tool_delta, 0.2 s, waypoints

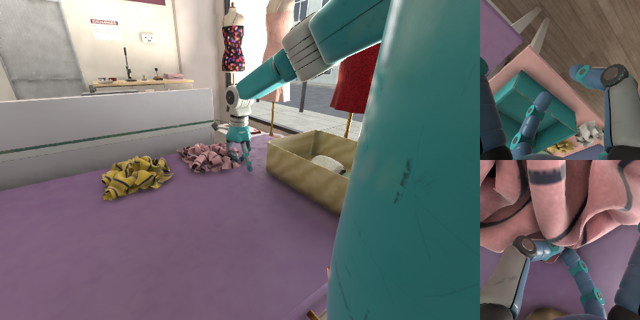R -7 305 662, -3 100 4, 92 1 40, 1, tips 0 -4 121, 96 0 108, 0 10 121, -96 0 108. L -303 15 -217, -2 100 0, 63 1 -78, 30, tips 0 22 123, 95 0 110, 0 -21 123, -93 0 111. Base. Head -58 25. Camera 1116, 0 42 91, 100 0 0

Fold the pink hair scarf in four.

R500500502500500500499t500506497i500500500m500490495r500500500 L500500500500500500501i501500498m500500500r497500497 B500500500 E500500
